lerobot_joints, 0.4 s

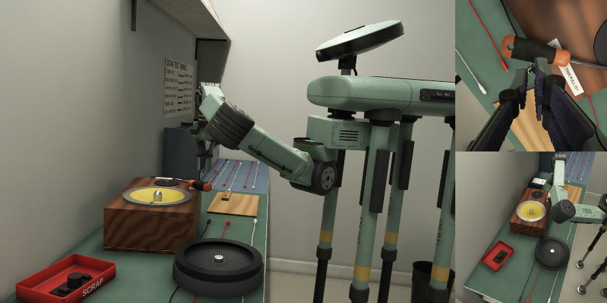R joints -37 112 66 118 58 99 -142, 543 -183 210, 0 0 -100, 80 -60 0, 7. Torso joints 613. Base. Camera 618 1108 462, -11 -98 -15, -99 10 7
{"j1.pos": -36.7, "j2.pos": 112.4, "j3.pos": 65.5, "j4.pos": 118.5, "j5.pos": 58.4, "j6.pos": 98.7, "j7.pos": -142.0, "grip.pos": 6, "t1.pos": 612.5, "forward.pos": 0.0, "left.pos": 0.0, "turn_left.pos": 0.0}

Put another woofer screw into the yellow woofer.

{"j1.pos": -54.2, "j2.pos": 111.2, "j3.pos": 67.3, "j4.pos": 119.7, "j5.pos": 60.3, "j6.pos": 98.1, "j7.pos": -147.2, "grip.pos": 4, "t1.pos": 612.7, "forward.pos": 0.0, "left.pos": -0.1, "turn_left.pos": 0.0}
